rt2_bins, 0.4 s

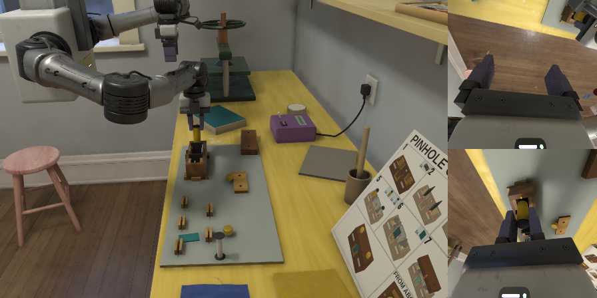R 470 -189 130, 0 0 -100, 100 -5 0, 23. L 395 -10 322, 0 0 -100, 0 -100 0, 94. Base. Camera 507 -1302 607, 4 89 -46, 100 -6 -3

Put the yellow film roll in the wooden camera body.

0 128 128 124 129 127 128 254 128 128 128 128 128 128 0 128 128 128
